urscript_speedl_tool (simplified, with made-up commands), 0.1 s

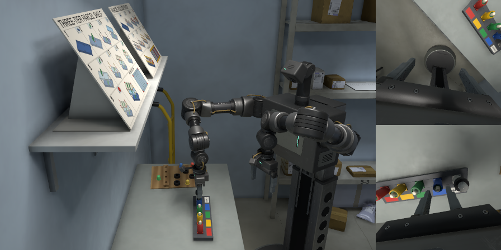R 50 956 1448, 0 100 0, -6 0 100, 37. L 316 774 1249, 0 100 0, -50 0 87, 110. Base. Camera 1060, 0 37 93, 100 1 0

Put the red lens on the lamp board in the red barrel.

right: speedl(in_tool([0.000, 0.131, -0.065, 0.00, 0.00, 0.00]), a=5)
right: rq_move(169)
left: speedl(in_tool([0.000, 0.000, 0.000, 0.00, 0.00, 0.00]), a=5)
left: rq_move(0)
set_base([0.000, 0.000, 0.00])
